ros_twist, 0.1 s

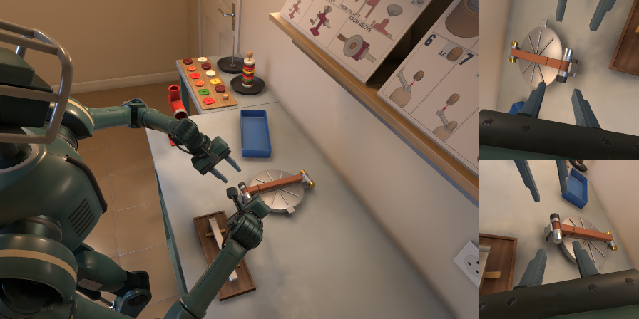R 528 59 89, 28 81 -51, 78 12 62, 44. L 499 177 108, 62 -10 -78, -78 -13 -61, 44. Base. Camera 311 -555 841, 21 72 -66, 97 -24 5

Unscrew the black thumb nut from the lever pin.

right_twist: {linear: {x: -0.001, y: 0.004, z: -0.010}, angular: {x: 0.00, y: 0.00, z: 0.00}}
right_gripper: {position: 0.044}
left_twist: {linear: {x: -0.003, y: 0.008, z: -0.011}, angular: {x: 0.08, y: -0.03, z: 0.00}}
left_gripper: {position: 0.044}
cmd_vel: {linear: {x: 0.000, y: 0.000}, angular: {z: 0.00}}
